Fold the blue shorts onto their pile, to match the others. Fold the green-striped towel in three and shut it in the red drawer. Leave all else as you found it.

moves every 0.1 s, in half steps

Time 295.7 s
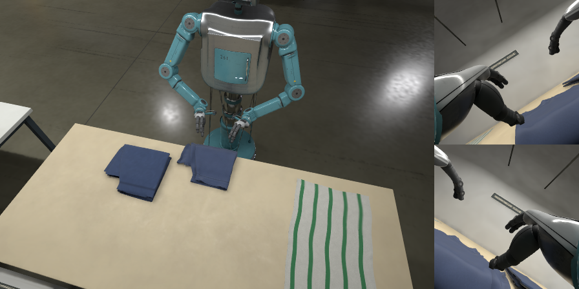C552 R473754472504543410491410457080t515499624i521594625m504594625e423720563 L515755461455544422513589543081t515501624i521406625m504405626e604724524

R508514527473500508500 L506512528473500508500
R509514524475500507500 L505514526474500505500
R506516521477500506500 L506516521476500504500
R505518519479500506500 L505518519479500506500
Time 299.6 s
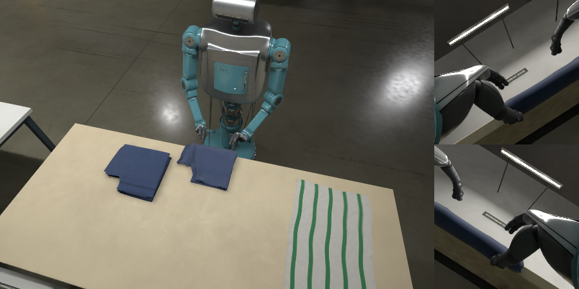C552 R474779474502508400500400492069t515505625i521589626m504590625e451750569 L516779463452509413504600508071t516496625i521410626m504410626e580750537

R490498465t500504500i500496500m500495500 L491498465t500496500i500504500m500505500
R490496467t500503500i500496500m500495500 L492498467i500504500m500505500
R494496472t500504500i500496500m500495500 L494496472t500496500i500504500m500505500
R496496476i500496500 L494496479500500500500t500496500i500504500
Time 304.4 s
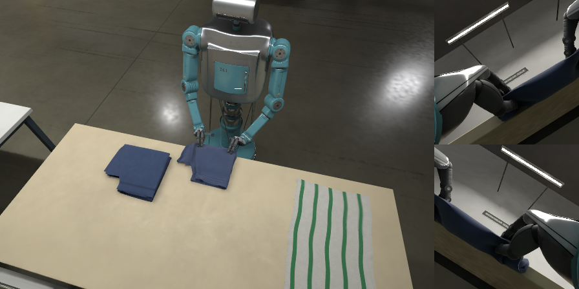C552 R472777467502507400500400493008t517526625i521549625m503550626e452749563 L513777456452508413504600507008t516474624i521451625m501450627e580748525

Le503492473
Re491496486
Rt502539484e482494479
Re478492474
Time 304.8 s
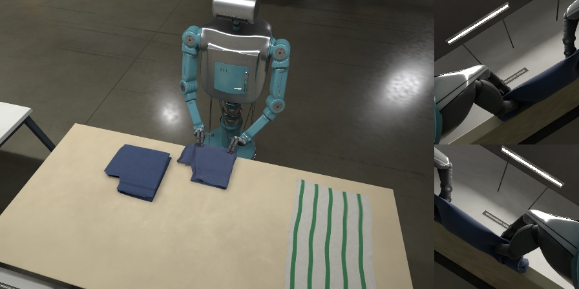C552 R472777467503508400500400492008t517527625i521549625m503550626e449748561 L513777456452508413504600507008t516474624i521451625m501450627e581747522

Re482490473
R496504489e483488472
Re485488471
R496500489503502501500e483490476 L502504495
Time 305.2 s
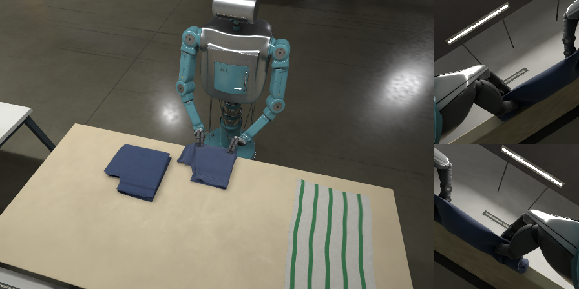C552 R472777467503508400500400492008t517527625i521549625m503550626e445746557 L513777456452508413504600507008t516474624i521451625m501450627e581747522

R497488491504502501500e471492496 L502492495504500499500
R495476493506502498500 L501478497508500497500
R495464493506500498500 L502466499508500499500
R498458494506500498500t502540484 L501458497508500499500
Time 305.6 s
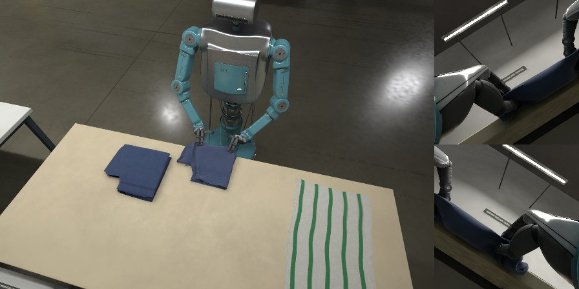C552 R472773467502512401499401488007t518527625i521549625m503548626e438745560 L513773456452512413505599511007t516474624i521451625m502452626e588747523

R498454494508500499500 L501454497508498497500
R497452497510500498500 L502452499508500497500
R497448499509500497500m502488493 L502448499510500498500
R496446495509500497500e465486515 L500446494512500498500
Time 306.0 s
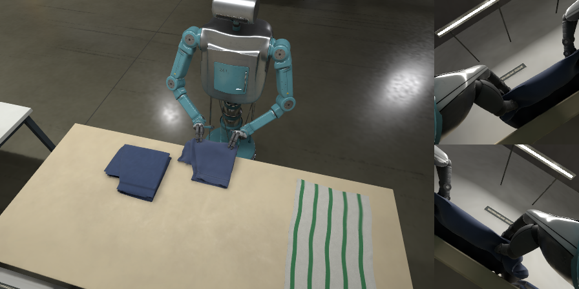C552 R471763466502519402498402481007t517527625i521549625m503548626e429743565 L513763455452519414507598518007t516474624i521451625m502453626e597745524

R495442487512500498500e465484510 L500442487512500498500
R493440481514500497500e471486508 L498440482512500498500
R494438477514500497500e476488504 L496438476513500495500
R492436473514500497500e480488499 L494438472513500495500t503464486
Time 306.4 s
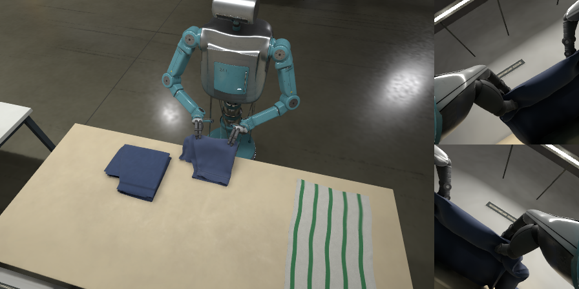C552 R471752462503529404495404471007t517527626i521549625m505548626e423740566 L513751452453528416509596527007t516474624i521452625m502453626e602744525

R490436467511500496500 L495436468514500497500
R490436467511500496500 L494436466512500498500
R490438467510500498500 L492436467509500497500
R490438465508500499500 L492438467508500497500
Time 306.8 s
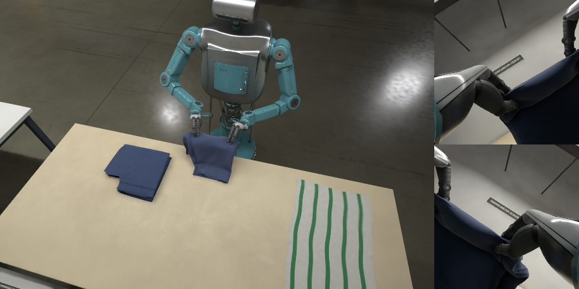C552 R469739456504537407493407463007t517527626i521548625m505548626e421738564 L511739445454537419511593536007t516474624i521452625m502453625e602743524

R488440462508500497500 L493440462508500499500
R489442459508500497500 L491440458508500499500
R489444457506502498500 L491442457508500497500
R488444455506502498500 L491444457506500498500
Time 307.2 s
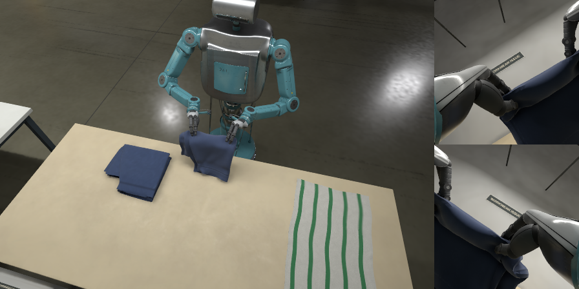C552 R467727447504541409492409458007t517526626i521548625m505548626e420735557 L509727437454542422512590541007t516474624i521452625m502453625e599742516

R486446456506500500500 L491446457506500498500
R487450458504500501500 L491448458e498464435
R488452460504500499500 L492450460504500499500
R490452461504500499500 L492452460504500499500
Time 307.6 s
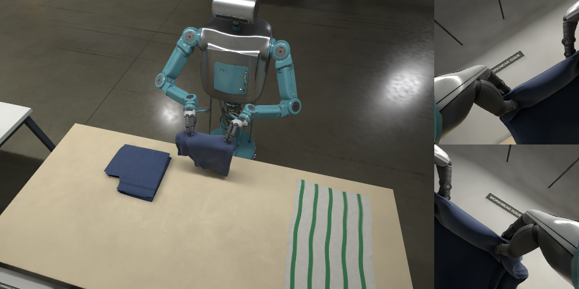C552 R465716438505545411491411455007t517526626i521548625m505548626e418730547 L507716428455545423513589544007t516474624i521452625m502453625e597735504

R489454464504500499500 L493454462504500499500
R490458465 L492456467504500499500
R491460469504502499500 L493460469504500499500
R492462471 L495462470
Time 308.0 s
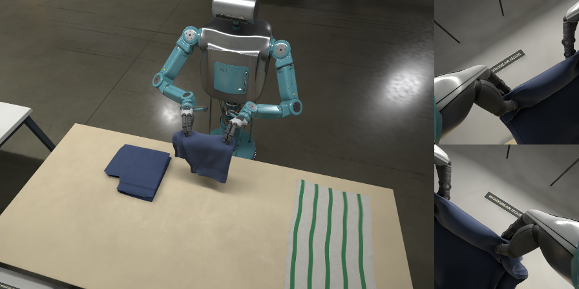C552 R463707431505547412490412453007t517526626i521548625m505548626e416724539 L505707421455547424514588546007t516474624i521452625m502453625e595729495

R492464473503500501500 L494466472502500499500
R491468476 L496468476502500499500
R492472479502500499500 L496472478502500499500
R494478483 L498478482
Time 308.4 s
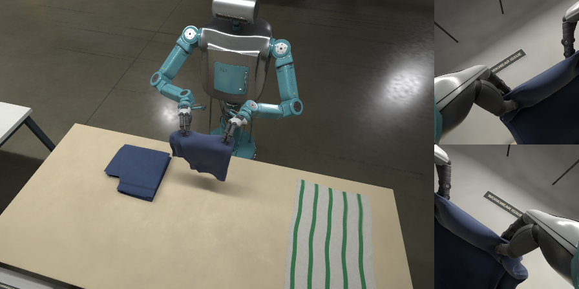C552 R461701426505548413490413451007t517526626i521548625m505548626e416719534 L503701415455548425514587547007t516474624i521452625m502453625e593724489

R497486491 L498488490
L501494496
L502498499
hold
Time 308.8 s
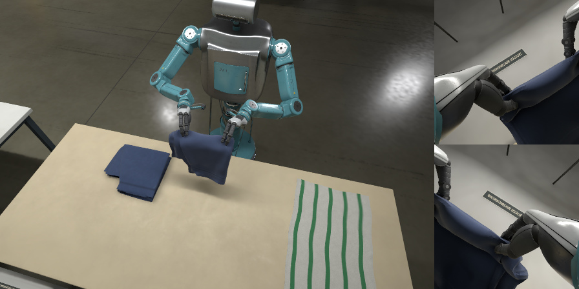C552 R461699424505548413490413451007t517526626i521548625m505548626e416717533 L503699414455548425514587547007t516474624i521452625m502453625e592722488

hold
hold
hold
hold
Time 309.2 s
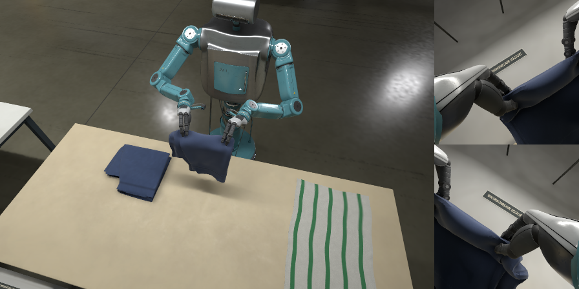C552 R461699425505548413490413451007t517526626i521548625m505548626e416717533 L503699414455548425514587547007t516474624i521452625m502453625e592722488

hold
hold
hold
hold
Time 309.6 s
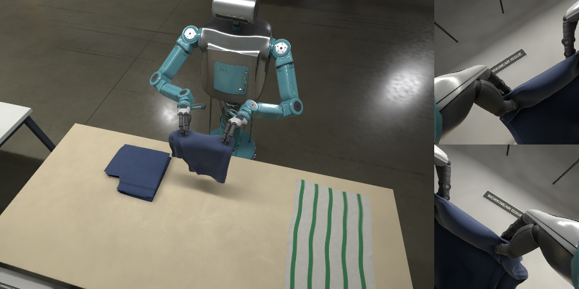C552 R461699425505548413490413451007t517526626i521548625m505548626e416717533 L503699414455548425514587547007t516474624i521452625m502453625e592722488

hold
hold
hold
hold
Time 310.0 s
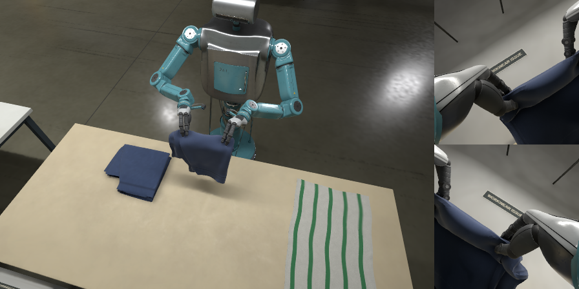C552 R461699425505548413490413451007t517526626i521548625m505548626e416717533 L503699414455548425514587547007t516474624i521452625m502453625e592722488

hold
hold
hold
hold
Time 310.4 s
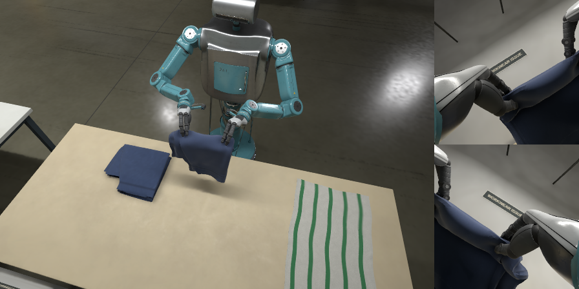C552 R461699425505548413490413451007t517526626i521548625m505548626e416717533 L503699414455548425514587547007t516474624i521452625m502453625e592722488

hold
hold
hold
hold
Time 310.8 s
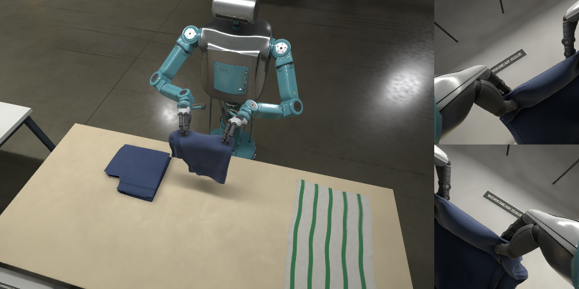C552 R461699425505548413490413451007t517526626i521548625m505548626e416717533 L503699414455548425514587547007t516474624i521452625m502453625e592722488

hold
hold
hold
hold
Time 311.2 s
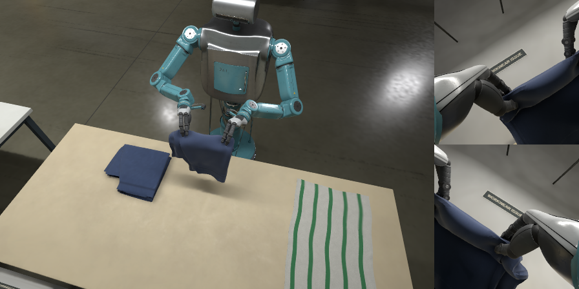C552 R461699425505548413490413451007t517526626i521548625m505548626e416717533 L503699414455548425514587547007t516474624i521452625m502453625e592722488

hold
B501499500
B503494500
B507486500
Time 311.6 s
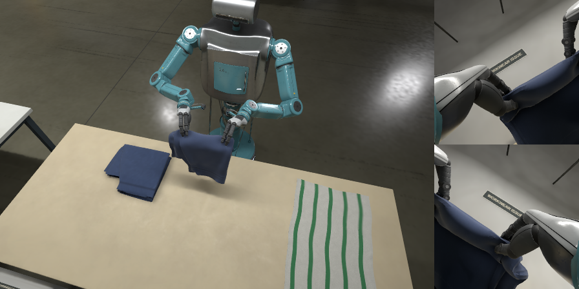C552 R461699424505548413490413451007t517526626i521548625m505548626e415717532 L503699414455548425514587547007t516474624i521452625m502453625e591722488

B512476500
B516467500
B519459501
B522453501
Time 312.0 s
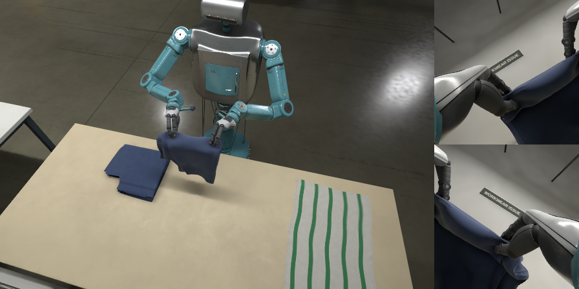C552 R448699422505548413490413451007t517526626i521548625m505548626e400717530 L490699411455548425514587547007t516474624i521452625m502453625e577722485

B525448500
B527444500
B528440501
B529439501
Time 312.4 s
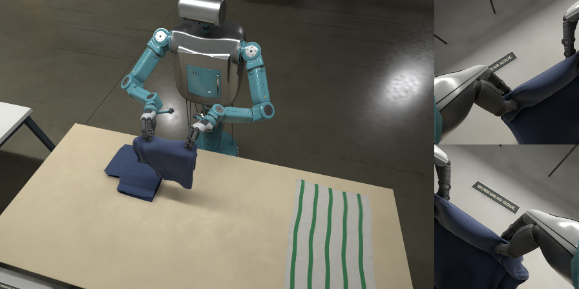C552 R420699416505548413490413451007t517527626i521548625m505548626e374717525 L462699406455548425514587547007t516474624i521452625m502453625e550722480

B529439500
B529440500
B527443501
B525448501
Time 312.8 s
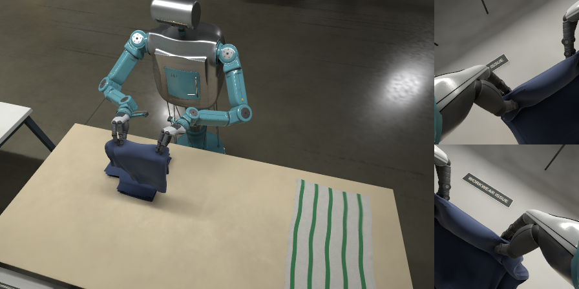C552 R391699411506548413490413451007t517527626i521548625m505548626e345717519 L433699400455548425514587547007t516474624i521452625m502453625e522722475

B523453500
B520459500
B516466500
B512474500
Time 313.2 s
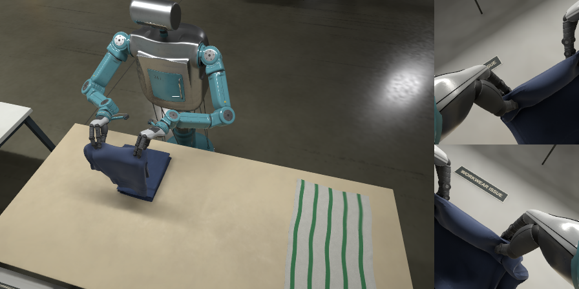C552 R371699407506548413490413451007t517527626i521548625m505548626e325717515 L413699397455548425514587548007t516474624i521452625m502453625e502722471

B508484500
B503493500
hold
hold
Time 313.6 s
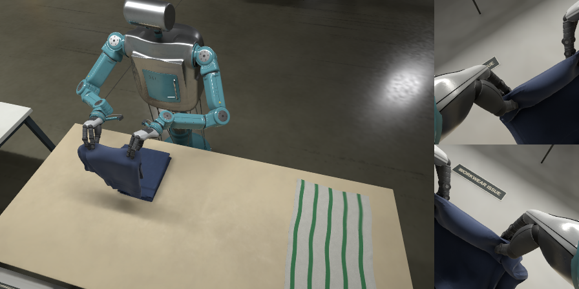C552 R366699406506548413490413451007t517527626i521548625m505548626e320717514 L408699396455548425514587547007t516474624i521452625m502453625e497722470

hold
hold
hold
hold
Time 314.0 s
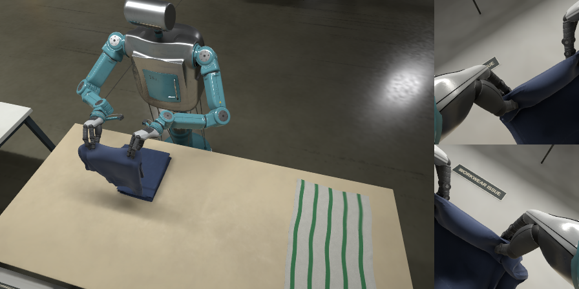C552 R366699406506548413490413451007t517527626i521548625m505548626e320717514 L408699396455548425514587547007t516474624i521452625m502453625e497722470

L500500500
R500500500 L500500500
hold
hold
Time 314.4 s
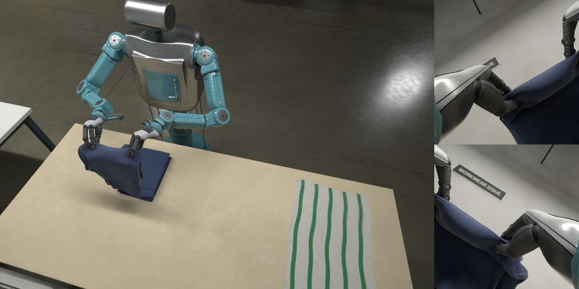C552 R366699406505548413490413451007t517527626i521548625m505548626e320717514 L408699396455548425514587547007t516474624i521452625m502453625e497722470

hold
hold
hold
hold
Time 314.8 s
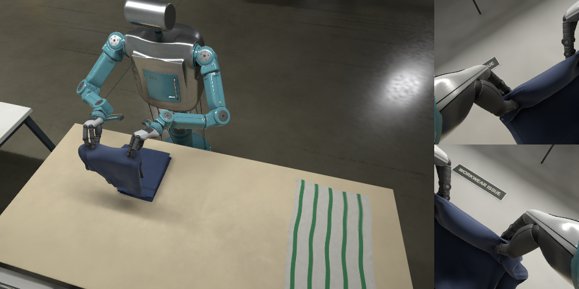C552 R366699406505548413490413451007t517527626i521548625m505548626e320717514 L408699396455548425514587547007t516474624i521452625m502453625e497722470

hold
hold
hold
hold
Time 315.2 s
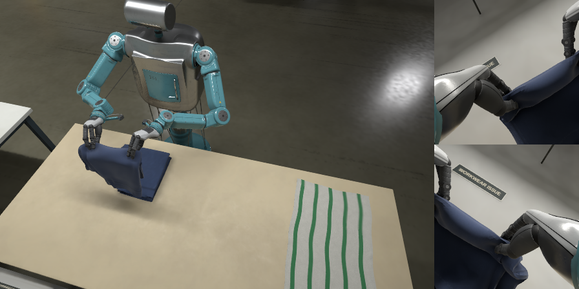C552 R366699406505548413490413451007t517527626i521548625m505548626e320717514 L408699396455548425514587547007t516474624i521452625m502453625e497722470

hold
hold
hold
hold
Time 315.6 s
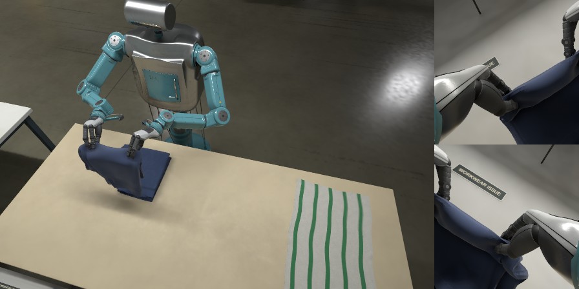C552 R366699406505548413490413451007t517527626i521548625m505548626e320717514 L408699396455548425514587547007t516474624i521452625m502453625e497722470

hold
hold
hold
hold
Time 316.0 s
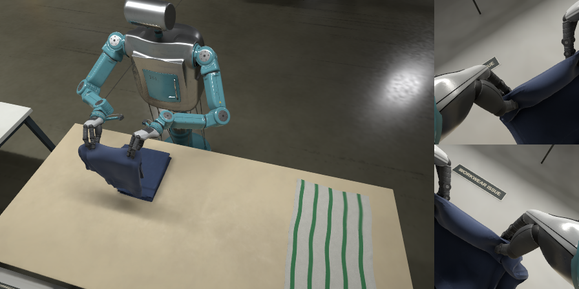C552 R366699406505548413490413451007t517527626i521548625m505548626e320717514 L408699396455548425514587547007t516474624i521452625m502453625e497722470

hold
hold
hold
hold
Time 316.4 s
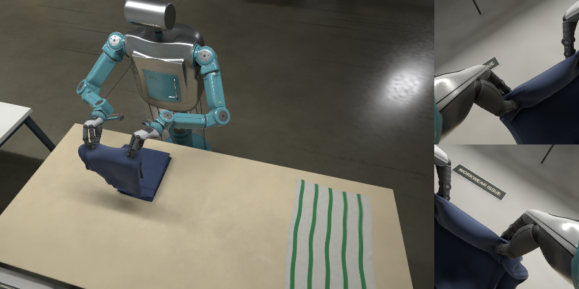C552 R366699406505548413490413451007t517527626i521548625m505548626e320717514 L408699396455548425514587547007t516474624i521452625m502453625e497722470

hold
hold
hold
hold
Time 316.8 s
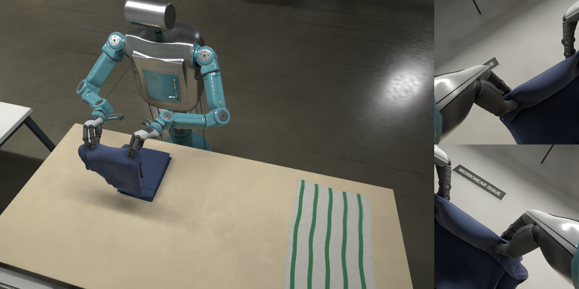C552 R366699406505548413490413451007t517527626i521548625m505548626e320717514 L408699396455548425514587547007t516474624i521452625m502453625e497722470

hold
hold
R497508499 L497510499
R494520496500502500500 L494520496500502500500
R494526494 L495526493
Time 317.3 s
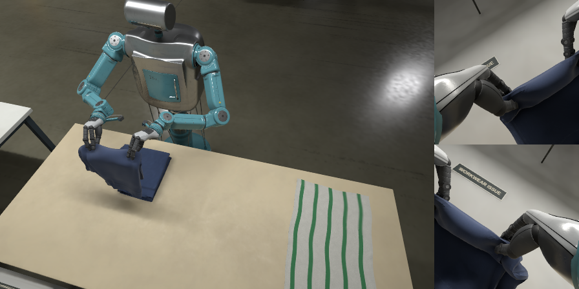C552 R366701406505549413490413451007t517526626i521548625m505548626e321718515 L408701396455548425514587547007t516474624i521452625m502453625e497723471

R496526495 L497526492
R498530494 L500528494
R498530494 L500532494
R499532496 L501532496
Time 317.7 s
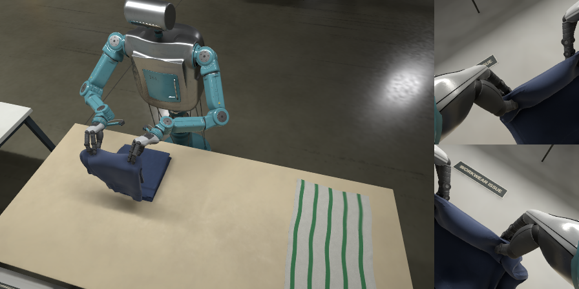C552 R365708404505548413490413451007t517527626i521548625m505548626e323721516 L407708394455548425514587547007t516474624i521452625m502453625e496726473

R499534498 L499534498
R500534500 L500534500
R499536503 L501536502
R501536508 L503536508502500499500
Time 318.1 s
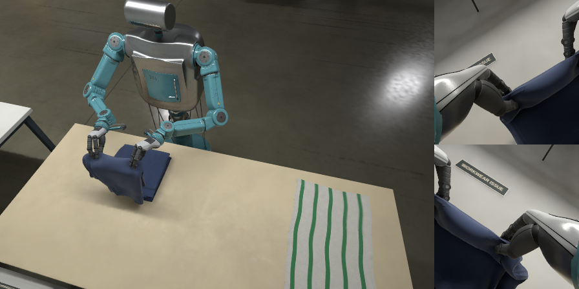C552 R365715404505548413490413451007t517527626i521548625m505548626e325725518 L407715394455548425514587547007t516474624i521452625m502453625e495729476

R503536514 L505536513
R506536521502500499500 L507536521502500499500
R508536527 L508536527502500499500
R508536533502500499500 L510536533502500499500e510524533
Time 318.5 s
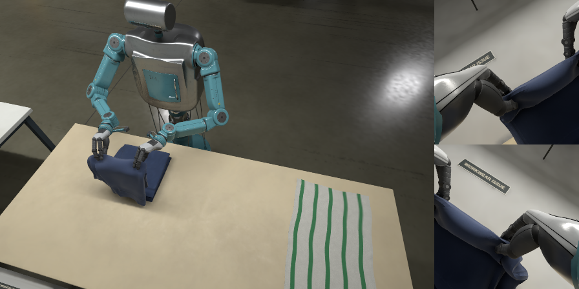C552 R366723408505549413490414451007t517527626i521548625m505548626e326729523 L408723398455549426515586548007t516474624i521452625m502453625e496733481

R506536536502500499500 L509536537502500499500e511524536
R508536540504500501500 L510536539502500499500e513522536
R510538539 L510536539502500499500e515518535
R510538539 L512538538504500499500e515518535
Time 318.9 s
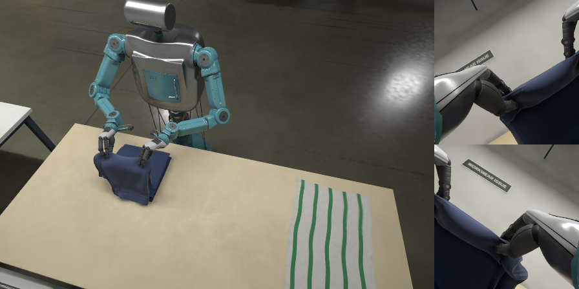C552 R368731416505551414490415449007t517527626i521548625m505548626e326733529 L410731406455551426515586550007t516474624i521452625m502453625e499738489

R509538537502500499500 L511536536e513516536
R509536537 L509536537502500499500
R509534537 L509536537
R509534537502500499500 L509536537502500499500
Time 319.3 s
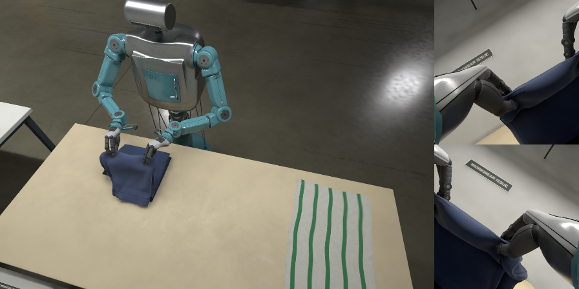C552 R370738424505552414490415448006t517527626i521548625m505548626e327736537 L412738414455552427515585551007t516474624i521452625m502453625e501741496

R509534537 L511534536
R509534537 L511532536
R509532537 L509532537
R508530535502500499500 L508530535502500499500
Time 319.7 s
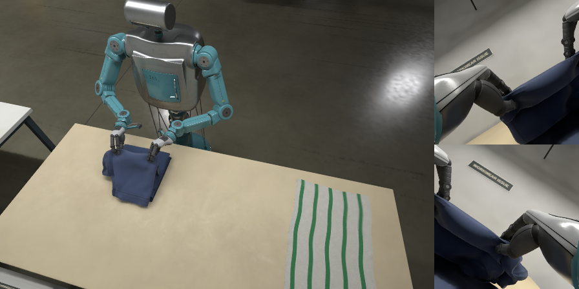C552 R372745431505552415489415448006t517527626i521548625m505548626e327739544 L414745421455552427515584551007t516474624i521452625m502453625e504743504

R508530535 L508530535
R508530535 L510530535
R508528533 L510528535
R507526531 L508526533
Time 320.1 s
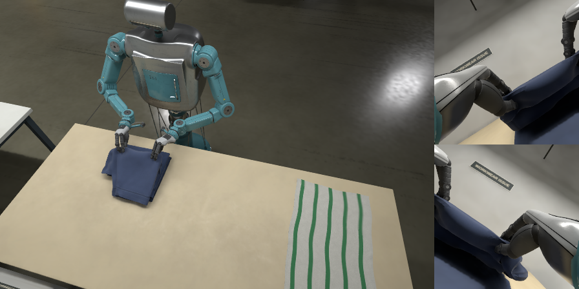C552 R374752439506553415489416447006t517527626i521548625m505548626e328740550 L416752429455553428516584552007t516474624i521452625m502453625e506745510

R507526531 L507526531
R507524531 L509524531
R506522530 L508522529
R506520528 L508520527
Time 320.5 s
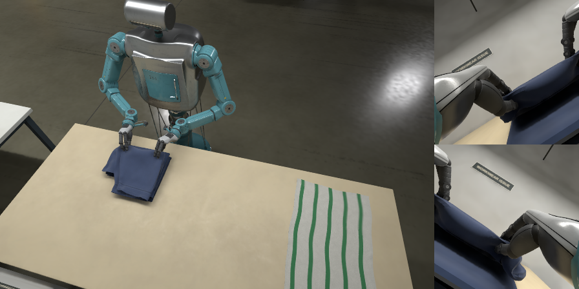C552 R376757446506553415489416447006t517527626i521548625m505548626e329741554 L418757435455553428515584552007t516474624i521452625m502453625e508745515

R505520526 L507520525
R507518525 L507518525
R506516523 L506516523
R506514521 L506514521
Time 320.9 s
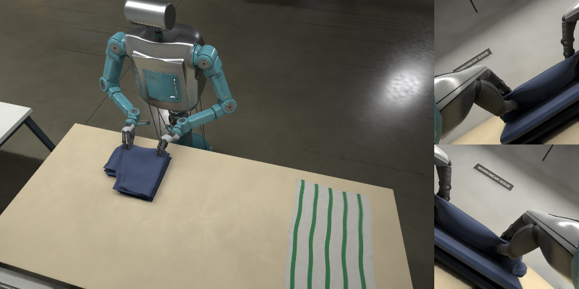C552 R377760451506553415489416447006t517527626i521548625m505548626e329741558 L419761441455553428516584552007t516474624i521452625m502453625e509745518

R502512518 L506512517
R502508512 L504508511
hold
hold
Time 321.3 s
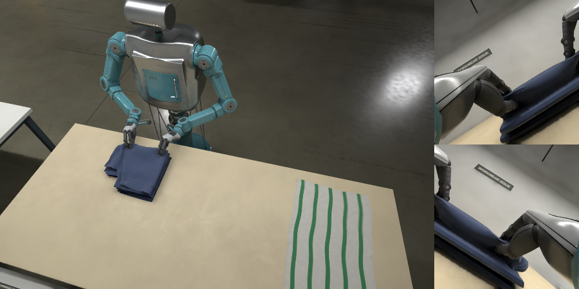C552 R378762453506553415489416447006t517526626i521548625m505548626e329741559 L420762443455553428515584552007t516474624i521452625m502453625e510745520

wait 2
Rt502540484 Lt503464487
R499500504t501535487i498483492m500492495 L501498504t502469489i498517491m502507495
R500498506t499517495i499502499m499508499 L502498506t500484496i500499499m502492500
R500498506t498497499i500521501m499520500 L502496506t499503500i500479501m501480501
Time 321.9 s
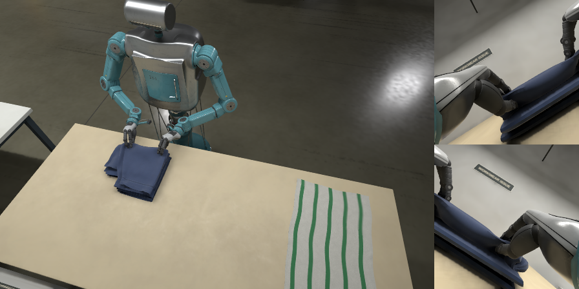C552 R378762454506553415489416447009t516528625i520551626m504554625e329741560 L420762444456553428515584552010t516472624i521447626m502447626e511744520

R499496504t499490499i501526500m500523501 L502496506t499509500i500475500m501479500
R501494504t499487499i501524497m501518499 L501494504t499512500i499478499m502483499
R501494504i500514498m500511499 L499494503t500509499m501488499
R501496502t500498500i500504500m500504499 L499496503t500502500i500497500
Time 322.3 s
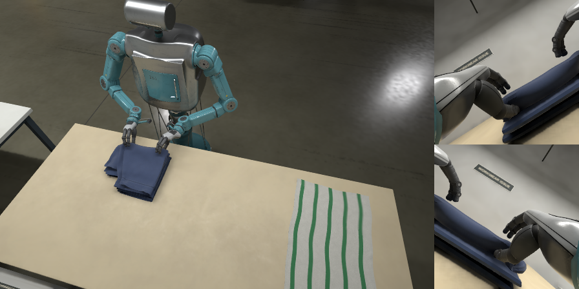C552 R378761455506553415489416447043t515518624i521577624m504575625e329741561 L420761444456553428516584552043t515483624i521423625m504427625e511744521

R501496502i500499501 L501498502t500499500m500497500
R501498502i500498501 L501498504
R501500504 L502500506i500501500
R503500509 L501500510
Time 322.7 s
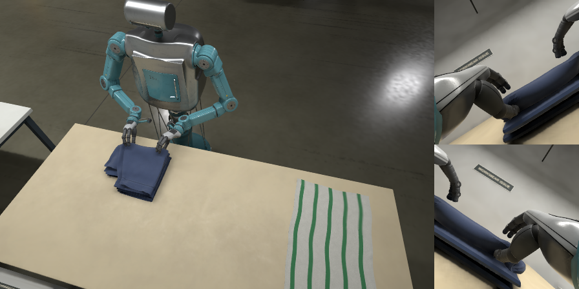C552 R378761456506553415489416447043t515518624i521576626m504576625e329741561 L420761445456553428516584552043t515482624i521424625m504424625e511744521

R504500516 L503500514
R505500520 L505500520
R506500523 L506500523
R508500527 L508500527
